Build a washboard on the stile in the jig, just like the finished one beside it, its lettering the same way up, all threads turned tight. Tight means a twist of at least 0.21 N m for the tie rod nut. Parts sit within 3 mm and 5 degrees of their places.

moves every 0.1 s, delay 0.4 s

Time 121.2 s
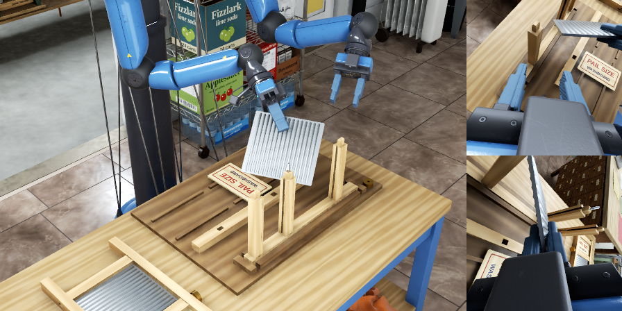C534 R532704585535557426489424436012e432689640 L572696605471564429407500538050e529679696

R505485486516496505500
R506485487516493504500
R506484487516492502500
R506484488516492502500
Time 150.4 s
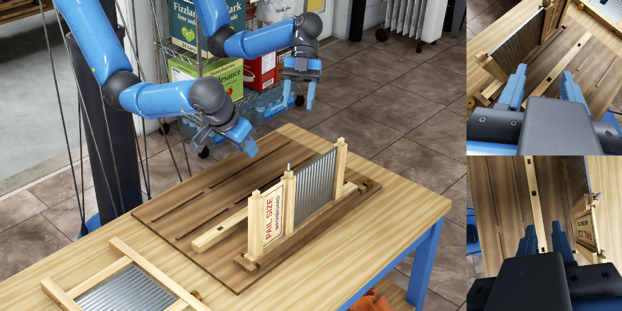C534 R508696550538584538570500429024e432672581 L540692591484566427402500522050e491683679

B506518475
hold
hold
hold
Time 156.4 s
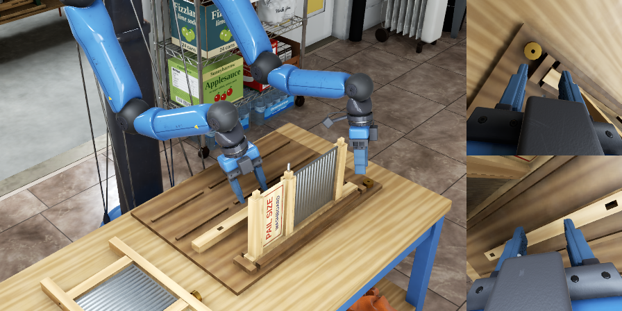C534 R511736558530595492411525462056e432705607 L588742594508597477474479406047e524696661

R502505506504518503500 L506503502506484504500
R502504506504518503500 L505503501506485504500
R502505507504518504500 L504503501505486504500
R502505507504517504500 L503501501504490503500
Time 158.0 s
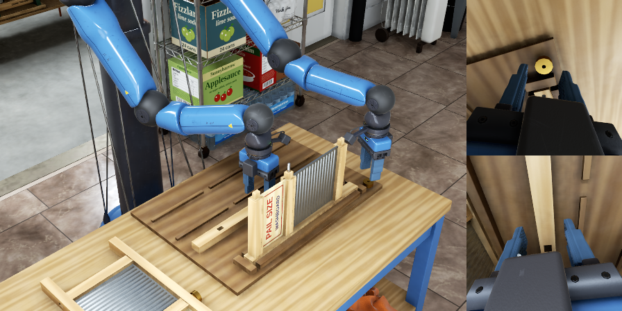C534 R516745570501600499426502567056e445699607 L594746595500600500529500404047e535682650

hold
hold
hold
hold
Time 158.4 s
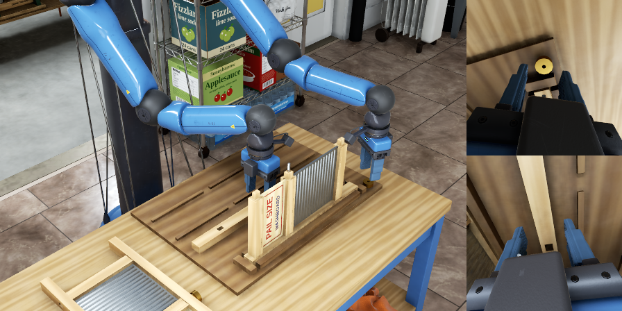C534 R516745570500600500430500572056e446698607 L594746595500600500529500404047e535682650

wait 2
R500503499 L500505501
R500507499 L500511501
R500513500 L500517500
R500517500 L500520500
R500517500 L500517500
R500515500 L500510500
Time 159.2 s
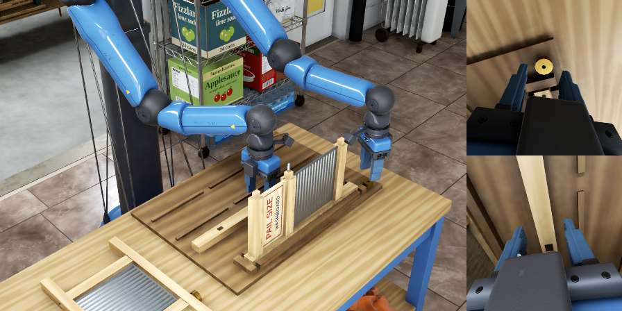C534 R516746570500600500430500572056e446698607 L594747595500600500529500404047e535682650

R499510500 L500504500500500500500
R499505500
R500502500
hold
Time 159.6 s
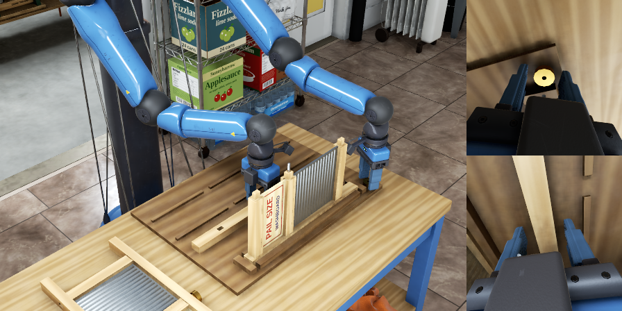C534 R516753570500600500430500572056e445699607 L594755595500600500529500404047e536680649

hold
R500500500500500500464 L500500500500500500472
hold
hold
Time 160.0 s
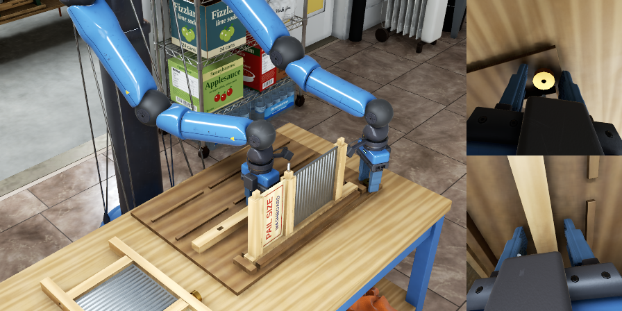C534 R516756570500600500430500572056e445699607 L594756595500600500529500404047e537679649

R500499500
hold
hold
hold
hold
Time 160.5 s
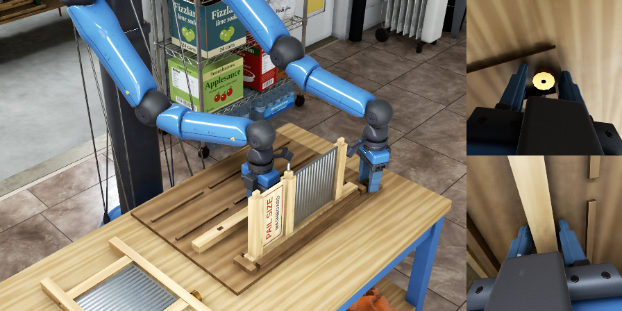C534 R516756570500600500430500572035e445699607 L594756595500600500529500404044e537679648

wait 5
R501499501
hold
R500499500
hold
R499498500 L500498500
R500494500 L500494500
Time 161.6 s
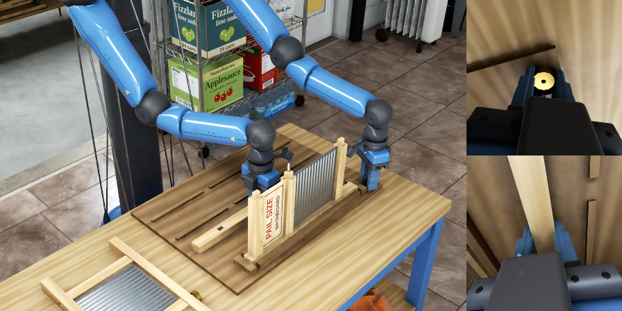C534 R516756570500600500430500572030e445699607 L594756595500600500529500404029e537679648

R500488500 L499489501
R500480500 L499481501
R499476501 L499476501
R499479501 L500479500
R500485500 L500486500
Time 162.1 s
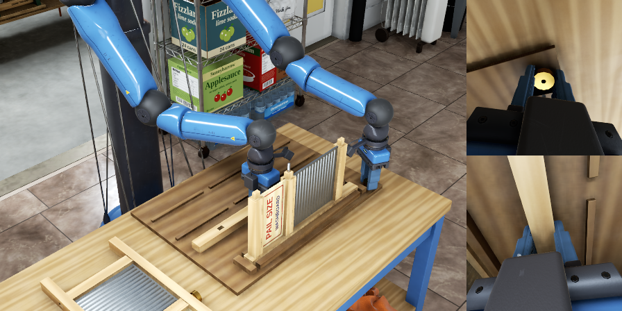C534 R516755570500600500430500572030e445699607 L594755595500600500529500404029e537679649

R500492500 L500493500
hold
L500499500
hold
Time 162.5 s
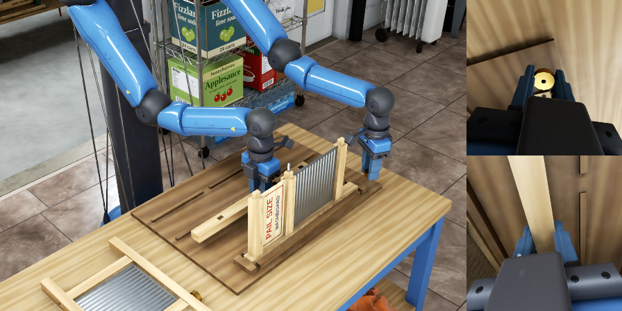C534 R516747570500600500430500572030e446698607 L594747596500600500529500404029e535681650

R500498500 L500498501
R501491499498500499500 L499493504498499499500
R502482498496500497500 L499487509496497497500
R503470496494500494500 L498479517494495496500
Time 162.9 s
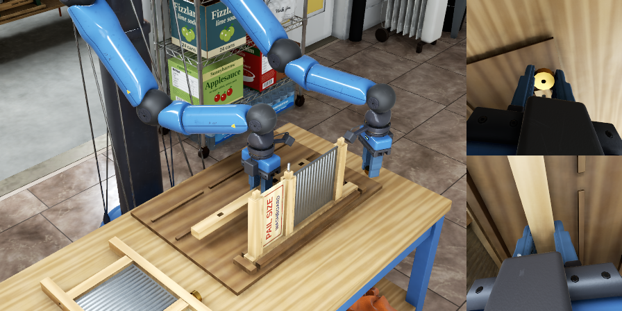C534 R516745570500600500430500572030e446698606 L594745595500600500529500404029e535681650

R505460495492500492500 L497471522492494495500
R507453494490500491500 L496465526491493493500
R508448492489500490500 L496460529490492492500
R509445491489499489500 L496458530488491492500
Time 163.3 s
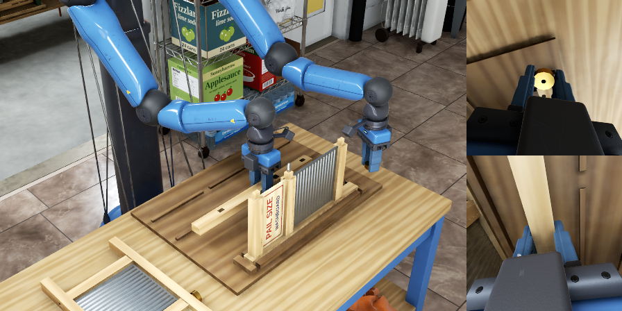C534 R517740569504600496430505571030e446698607 L594741598503600496532495405029e533686653

R510444490488500489500 L497458531488491492500
R510446490488499489500 L497460530489492492500
R509451491489497490500 L497462527490493492500
R509463492490494493500 L498470521492494494500
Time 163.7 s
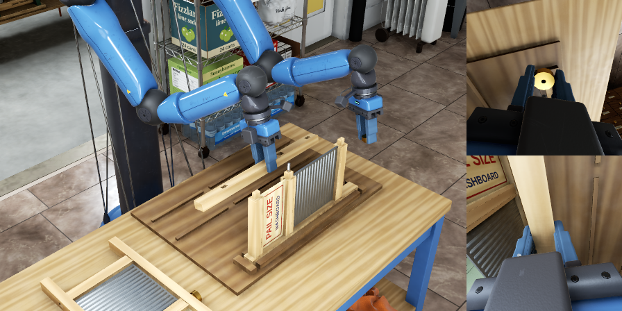C534 R520718566519596481432527569030e446699608 L592725610516597481541476412029e526697665

R508477494491490497500 L499480514495496497500
R508489495492486500500 L500490507497498498500
R508496496493483502500 L501496502499499499500
R507498497494483503500
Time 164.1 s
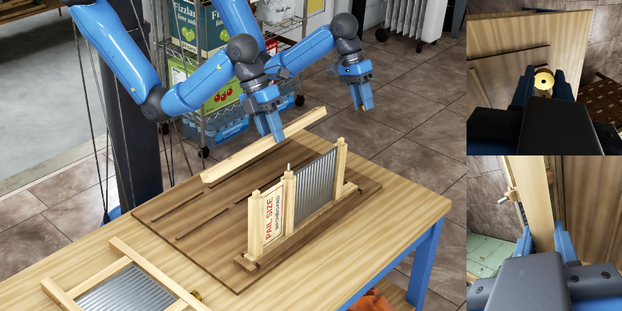C534 R525695562534587466436549560030e449696607 L591707623530590468547457423029e520703674

R506498497494483503500
R506499497493483503500
R506499498493483503500
R506498498494483503500
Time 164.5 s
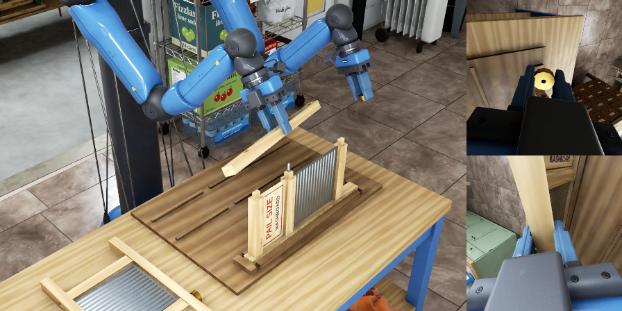C534 R528691560542584465424554537030e450695606 L591704625533588466548453426029e519704677

R506498498494483504500
R505499497493483504500
R505498497493483503500
R505498498493483503500
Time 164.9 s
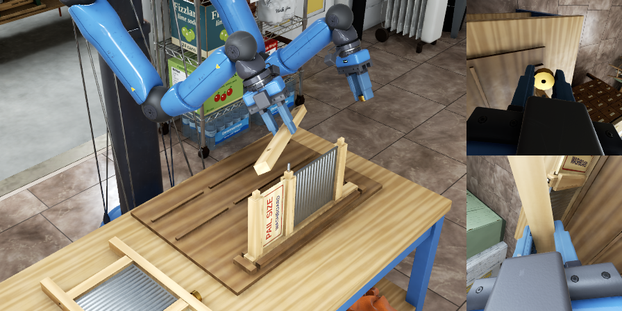C534 R531691558547583468415552510030e450695605 L591704625533588466548453426029e519704676

R505498498493483504500
R505498498493484505500
R504498498493484505500
R504498499494483504500
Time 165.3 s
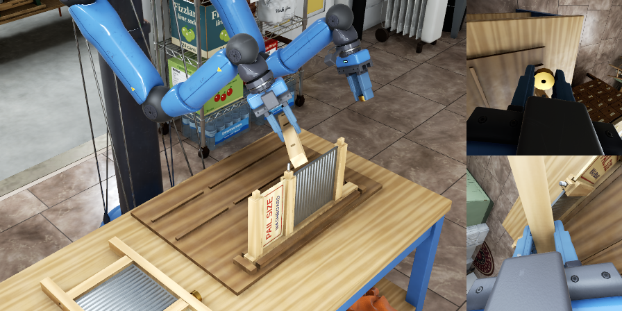C534 R534691557550582472413547485030e451694603 L591704625533588466548453426029e520704676

R504498498494483504500
R504498498493483505500
R503498498493483505500
R503498499493484505500
